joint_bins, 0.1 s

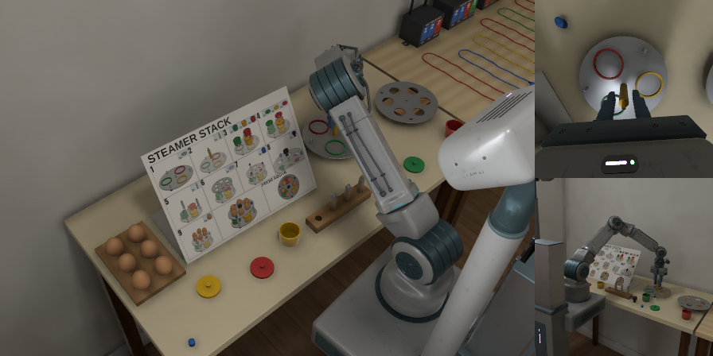R joints 4 50 -46 90 40 58 136, 536 -312 69, 0 -1 -100, -29 -96 1, 30. Torso joints 536. Base. Camera -161 700 1187, 46 -48 -75, -72 -70 0

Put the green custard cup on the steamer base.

127 126 127 127 126 131 129 70 128 128 128 128
